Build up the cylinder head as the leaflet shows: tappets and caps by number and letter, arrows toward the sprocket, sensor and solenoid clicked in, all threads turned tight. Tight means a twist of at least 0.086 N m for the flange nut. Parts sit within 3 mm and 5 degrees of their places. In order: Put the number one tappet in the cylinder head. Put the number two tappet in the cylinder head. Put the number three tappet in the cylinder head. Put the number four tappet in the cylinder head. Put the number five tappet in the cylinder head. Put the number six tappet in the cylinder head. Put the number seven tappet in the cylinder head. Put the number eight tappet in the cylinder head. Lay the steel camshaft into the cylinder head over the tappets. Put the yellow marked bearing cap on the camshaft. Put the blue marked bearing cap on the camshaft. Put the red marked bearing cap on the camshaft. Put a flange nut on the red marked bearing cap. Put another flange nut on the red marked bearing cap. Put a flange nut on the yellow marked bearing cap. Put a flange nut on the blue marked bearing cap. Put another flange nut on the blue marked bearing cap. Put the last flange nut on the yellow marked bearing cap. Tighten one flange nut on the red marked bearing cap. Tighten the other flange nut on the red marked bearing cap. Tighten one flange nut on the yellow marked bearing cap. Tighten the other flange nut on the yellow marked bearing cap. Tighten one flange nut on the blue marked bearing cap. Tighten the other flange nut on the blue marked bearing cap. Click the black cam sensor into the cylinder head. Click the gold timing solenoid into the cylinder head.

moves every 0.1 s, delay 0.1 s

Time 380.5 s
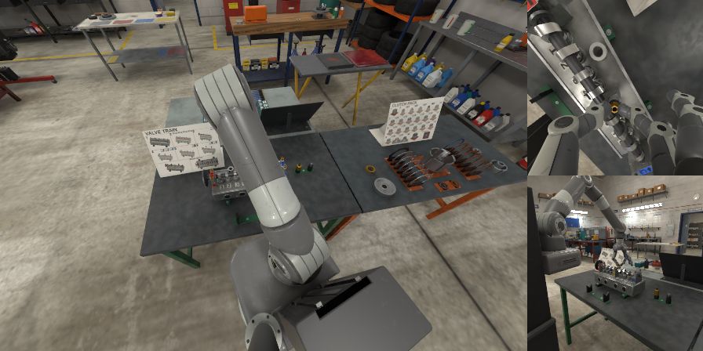C554 R479687408500600500549500587009t500482675i530594676m500514677r470594676e482549336 E474555

R500499499500557500500
R500500499500558500500
R500500499500558500500
R500499499500557500500e472516490
R500500499500557500500
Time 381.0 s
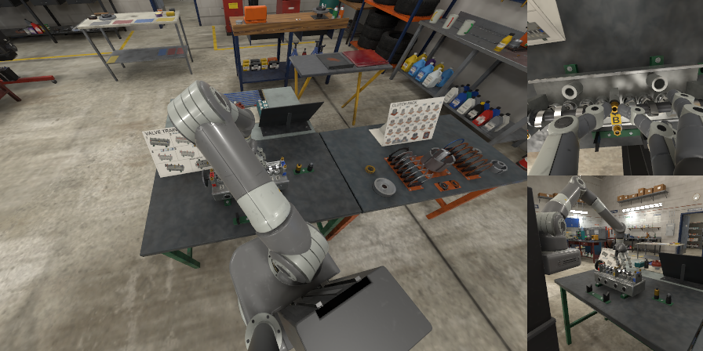C554 R479687407500600500600500494009t500482675i530594676m500514677r470594676e469555331 E474555

R500500499500558500500
R500499499500555500500t500505498m500492497
R500499499500538500500t500502499m500497499
R500500500500518500500t500499500m500501500
R500500500500506500500t500498500m500502500
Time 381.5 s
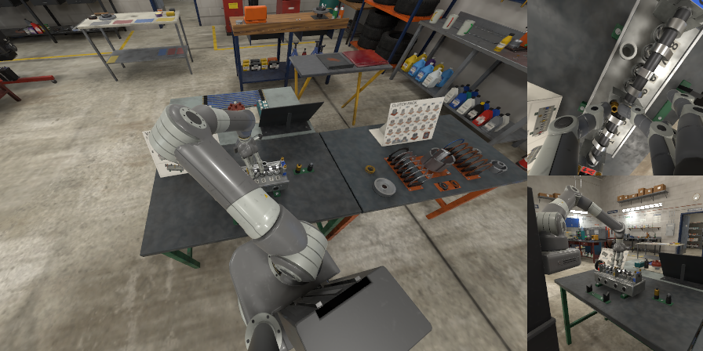C554 R479687407500600500556501417010t500481675i530594676m500514677r470594676e457565327 E474555

Rt500497500m500503500
hold
Rt500499500
R500499500500497500500i500514493m500502500r500514493
R501499500500478500500t500499500i500520489m500502500r500517491
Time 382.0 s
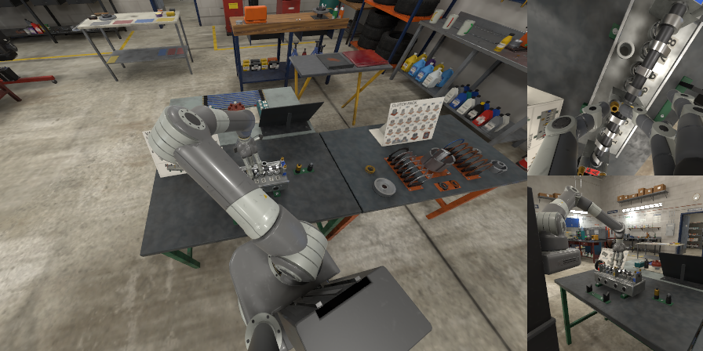C554 R479687407500600500554501416015t500479675i530595676m500517678r470594676e456565327 E474555

R501500500500455499500i500517490r500521488
R501499500500444500500i500516489m500502500r500517488
R500498501500442500500i500512491r500513490
R500499501500442500500i500510492r500508493
R500500500500443500500
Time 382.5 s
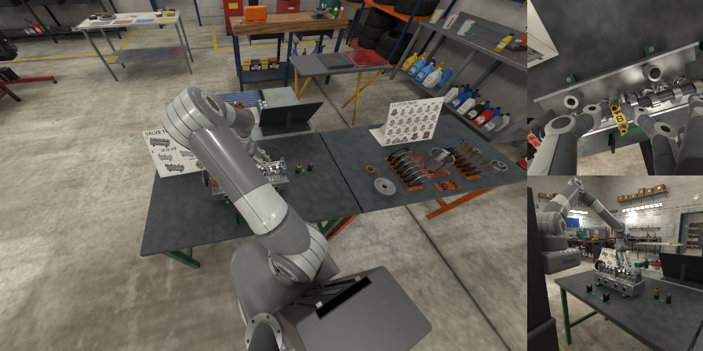C554 R479686408500600500600500492019t500478675i530621660m500520678r470621660e466557330 E474555

R500500500500443500500
R500499500500443500500r500501499
R500499501500443500500
R500500500500443500500
R500500500500443500500
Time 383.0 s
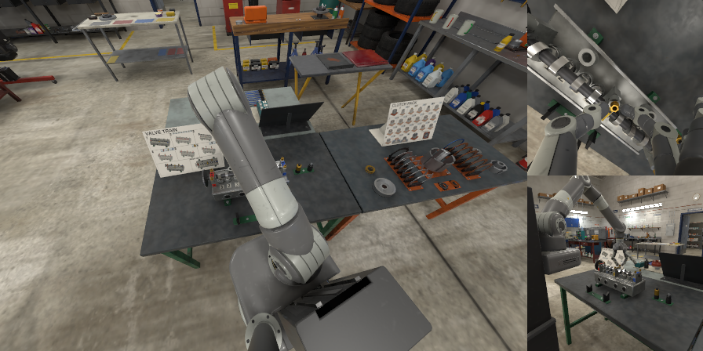C554 R479686408500600501551499586019t500478675i530624657m500520678r470624657e480550335 E474555

R499499500500443500500
R500500500499443500500
R500500500500443500500e518498507
R500500500500443500500
R500500499500443500500
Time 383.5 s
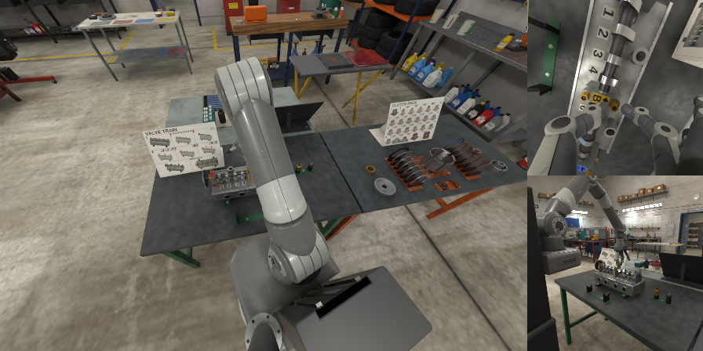C554 R479686408500600500445500583019t500478675i530624657m500520678r470624657e492547339 E474555

R500500500500443500500
R500500500500443500500
R500500500500443500500
R500500499500443500500
R500500499500444500500
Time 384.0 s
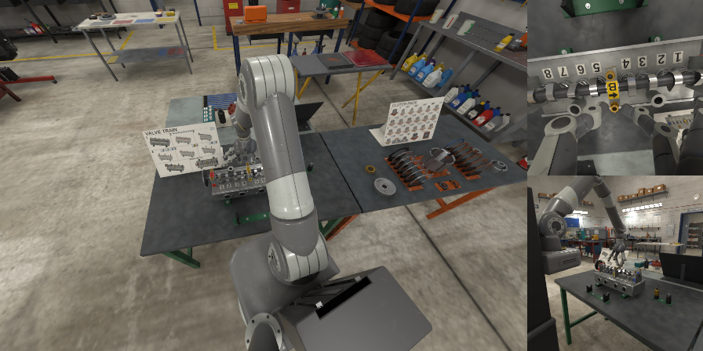C554 R479686408500600500401500487019t500478675i530624657m500520678r470624657e503546343 E474555

R500500500500443500500t500503500m500498500
R501501500500443500500t500504500m500496500
R501501500500446500500
R500501499500464500500t500504500m500496500
Rt500499500m500496500
